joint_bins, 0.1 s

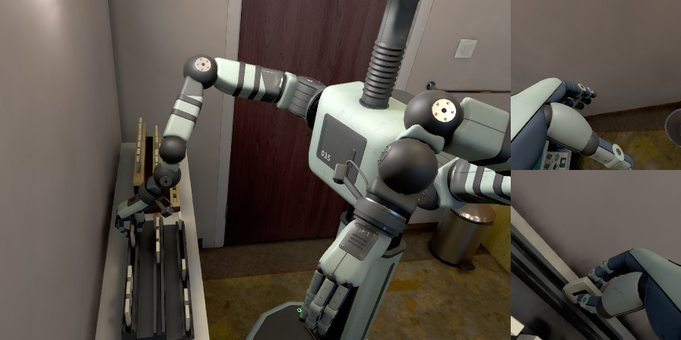R joints 107 29 39 94 43 25 -8, 571 -247 101, 0 -1 -100, 94 -34 0, 10, tips 13 28 104, 20 50 105, 5 51 105, -8 34 56. L joints 164 54 46 111 80 -9 -27, 461 343 433, 0 0 -100, -96 -29 0, 81, tips 13 10 103, 18 -89 104, 3 -89 105, -11 -90 102. Torso joints 802. Base. Camera 767 573 862, -48 -68 -55, -85 52 10

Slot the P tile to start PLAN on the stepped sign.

128 128 128 128 128 128 128 10 128 129 128 128 126 128 128 127 128 128 128 128 128 128 128 128 128 128 128 255 128 128 128 128 128 128 128 128 128 128 128 128 128 128 128 128
